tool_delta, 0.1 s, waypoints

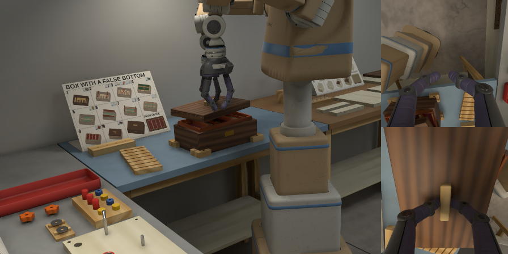R 57 389 1775, 0 100 1, 71 1 -71, 11, tips 0 -13 145, 0 14 146. L 66 308 1314, 1 100 0, -89 0 -46, 14, tips 0 15 146, 0 -15 146. Base. Camera 1381, -2 27 96, 100 7 0

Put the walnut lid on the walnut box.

R481535509499499524489t500530482i500459473 L501500500499500499501t500500500i500500500 B500500501
